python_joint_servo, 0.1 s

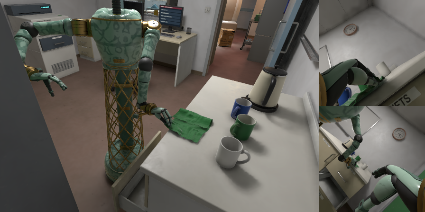R joints 102 88 45 91 -3 -57 -118, 339 -261 1020, 22 52 -83, 34 76 56, 81, tips 13 -11 103, 18 89 104, 4 89 105. L joints 63 -12 -2 62 53 97 6, 452 234 898, 70 48 -52, -31 -45 -83, 0, tips 12 -34 106, 16 -44 106, 4 -40 106. Torso joints 802. Camera 1094 84 1440, -82 13 -56, 12 99 6
right.servo_j([1.774, 1.536, 0.789, 1.595, -0.048, -1.003, -2.057])
right.gripper.move(0.081)
right.move_thumb(0.013, -0.011, 0.103)
right.move_index(0.018, 0.089, 0.104)
right.move_middle(0.004, 0.089, 0.105)
left.servo_j([1.102, -0.218, -0.033, 1.075, 0.922, 1.688, 0.101])
left.gripper.move(0.000)
left.move_thumb(0.012, -0.034, 0.106)
left.move_index(0.016, -0.044, 0.106)
left.move_middle(0.004, -0.040, 0.106)
torso.move(0.802)

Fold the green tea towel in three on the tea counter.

right.servo_j([1.774, 1.537, 0.789, 1.595, -0.049, -1.003, -2.057])
right.move_thumb(0.013, -0.010, 0.103)
right.move_index(0.018, 0.090, 0.104)
right.move_middle(0.003, 0.089, 0.106)
left.servo_j([1.133, -0.199, 0.002, 1.113, 0.921, 1.711, 0.247])
left.gripper.move(0.001)
left.move_thumb(0.014, -0.052, 0.100)
left.move_index(0.016, -0.033, 0.102)
left.move_middle(0.004, -0.035, 0.103)
